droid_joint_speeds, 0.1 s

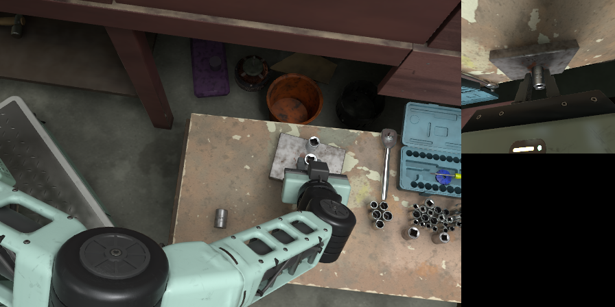R joints 69 74 39 76 4 41 -101, 735 -455 45, 46 45 -76, -70 71 0, 24. Torso joints 399. Camera 478 -520 845, 18 22 -96, 78 -63 1

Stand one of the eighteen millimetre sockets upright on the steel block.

[0.00, 0.00, 0.00, 0.00, 0.00, 0.00, 0.00, 0.57, 0.000]
